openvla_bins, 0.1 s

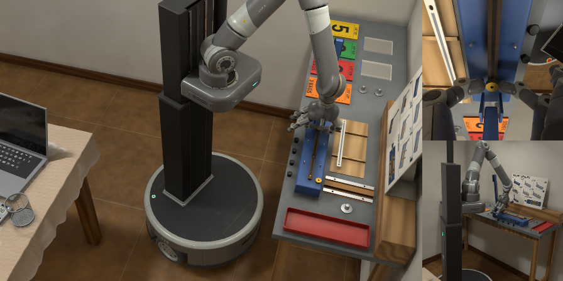R 419 -44 1981, 2 54 84, -96 -22 17, 21, tips 0 -24 158, 30 107 170, 0 20 160, -30 109 170. Base. Camera 1495, 2 -67 -74

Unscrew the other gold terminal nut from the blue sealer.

128 128 128 127 157 160 38 128 128 128 128 133 125 128 130 128 128 132 125 128 128 128
